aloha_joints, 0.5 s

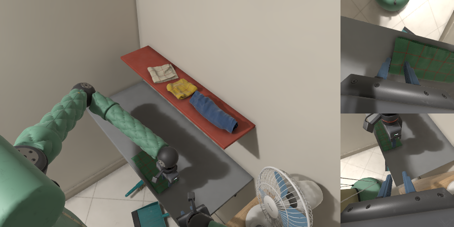R joints 104 42 -130 140 39 -34 -140, 506 -21 174, 22 57 -79, 97 -17 15, 29. L joints 63 53 -90 126 63 -85 78, 557 196 41, 0 4 -100, -6 100 4, 36. Torso joints 748. Base. Camera 208 -330 1164, 39 57 -72, 82 -57 0
[1.098, 0.926, -1.568, 2.199, 1.099, -1.480, 1.367, 0.33, 1.823, 0.724, -2.264, 2.450, 0.676, -0.591, -2.441, 0.26, 0.748, 0.000, 0.000, 0.000]

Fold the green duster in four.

[1.079, 0.924, -1.571, 2.189, 1.082, -1.456, 1.363, 0.33, 1.823, 0.724, -2.264, 2.450, 0.676, -0.591, -2.441, 0.26, 0.748, 0.000, 0.000, 0.000]
